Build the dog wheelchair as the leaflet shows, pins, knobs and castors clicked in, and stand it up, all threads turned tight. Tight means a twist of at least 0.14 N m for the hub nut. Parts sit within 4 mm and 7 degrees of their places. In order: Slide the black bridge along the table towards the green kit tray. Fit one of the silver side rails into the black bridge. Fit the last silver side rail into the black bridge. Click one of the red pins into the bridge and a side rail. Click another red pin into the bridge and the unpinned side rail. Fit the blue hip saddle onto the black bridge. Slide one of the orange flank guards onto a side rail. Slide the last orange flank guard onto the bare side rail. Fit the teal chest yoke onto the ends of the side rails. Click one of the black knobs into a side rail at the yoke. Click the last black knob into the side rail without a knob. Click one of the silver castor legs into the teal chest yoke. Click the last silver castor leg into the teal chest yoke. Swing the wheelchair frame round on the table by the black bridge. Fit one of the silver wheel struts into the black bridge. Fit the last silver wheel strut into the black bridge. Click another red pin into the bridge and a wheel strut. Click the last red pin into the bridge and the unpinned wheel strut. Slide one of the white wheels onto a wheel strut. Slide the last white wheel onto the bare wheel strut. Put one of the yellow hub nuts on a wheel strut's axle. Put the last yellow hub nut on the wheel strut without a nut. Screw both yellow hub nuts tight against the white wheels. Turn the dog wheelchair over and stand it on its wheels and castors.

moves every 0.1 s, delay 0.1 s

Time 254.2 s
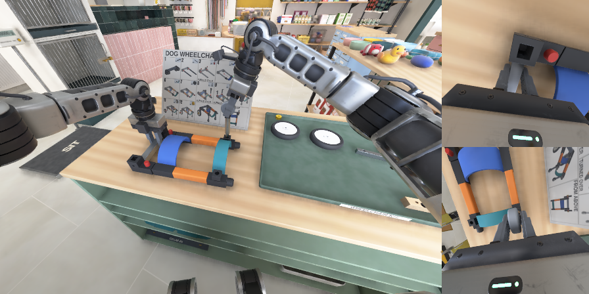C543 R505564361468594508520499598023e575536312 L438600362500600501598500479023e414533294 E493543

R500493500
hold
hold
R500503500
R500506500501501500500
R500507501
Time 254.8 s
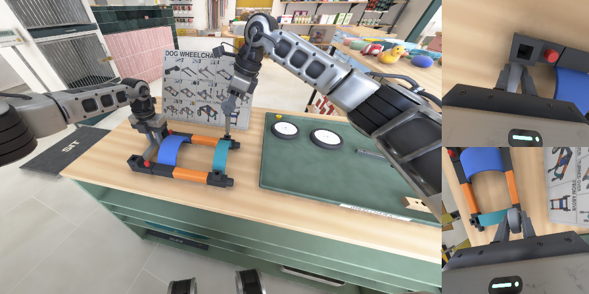C543 R505563361468594508520499598023e575535312 L438600362500600501598500479023e415533294 E493543

R500504501
R500502500
R500502499
R500503499
R501504499
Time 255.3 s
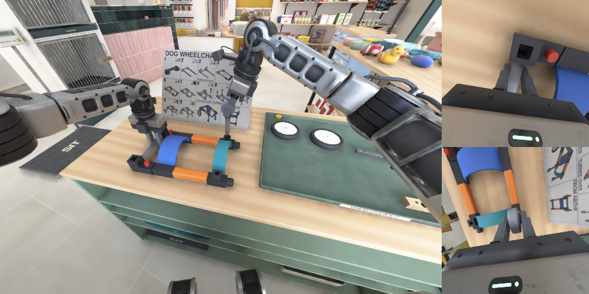C543 R505564361468594509521498598023e575536312 L438600362500600501598500479023e415533294 E493543

R501507500 L500500500
R500509500
R500510500
hold
hold
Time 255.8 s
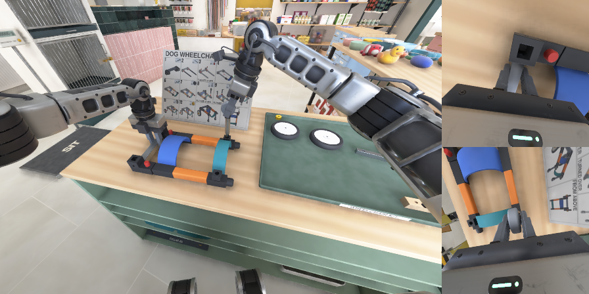C543 R505565361468594510521497598023e576536312 L438600362500600501598500479023e415534295 E493543

R500506500
R500501500
R500497500
R500493500
R500493500
hold
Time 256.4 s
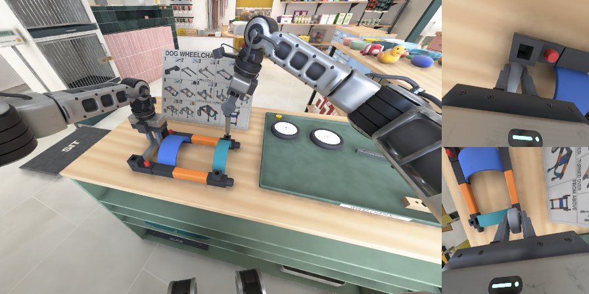C543 R506563361468594509521498598023e575535312 L438600362500600501598500479023e415533294 E493543

hold
R500503500500500501500
R500506500
R500506501
R499503501
R499502500
